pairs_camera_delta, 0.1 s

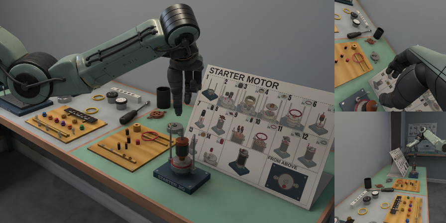R 37 -23 919, 2 90 44, 21 -44 88, 52, tips 20 21 149, 31 91 150, 8 92 150, -13 49 79. Base. Camera 580, -1 -91 -42

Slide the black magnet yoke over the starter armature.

position x=-2 y=-34 z=+36 rotation rx=+1.0 ry=+0.4 rz=+0.2 grip=-1 thumb thumb_x=+0 thumb_y=+0 thumb_z=+0 index index_x=+0 index_y=+0 index_z=+0 middle middle_x=+0 middle_y=-1 middle_z=+0 ring ring_x=+0 ring_y=+0 ring_z=-1 | base forward=+0 left=+0 turn_left=+0.0
